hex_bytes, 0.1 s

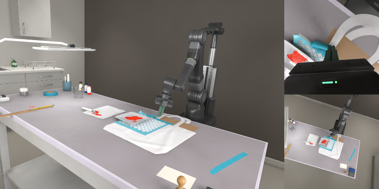R 151 421 1230, -17 98 9, 98 17 3, 2. Camera 450, 2 23 97, 100 -7 0

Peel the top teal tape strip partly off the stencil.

7EE82A7F97FF80781DFFC
